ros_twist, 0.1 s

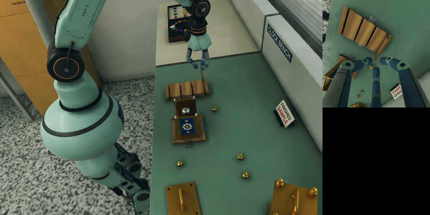R 496 -6 161, -2 -1 -100, 94 -35 -2, 21, tips 0 -19 147, 15 9 146, -16 9 146. Base. Camera 121 -826 755, 15 73 -66, 93 -34 -17

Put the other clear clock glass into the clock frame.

twist: {linear: {x: 0.048, y: 0.042, z: -0.040}, angular: {x: 0.00, y: 0.00, z: 0.00}}
gripper: {position: 0.021}
thumb: {thumb_x: 0.000, thumb_y: 0.000, thumb_z: 0.000}
index: {index_x: 0.000, index_y: 0.000, index_z: 0.000}
middle: {middle_x: 0.000, middle_y: 0.000, middle_z: 0.000}
cmd_vel: {linear: {x: 0.000, y: 0.000}, angular: {z: 0.00}}
